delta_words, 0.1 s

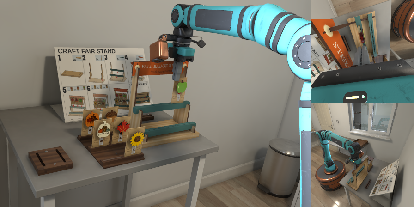R 116 290 1139, 0 100 1, 56 1 -83, 1. Camera 518, 4 33 94, 99 -13 0

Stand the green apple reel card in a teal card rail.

R down 2 away 1 tipaway 0 close 1
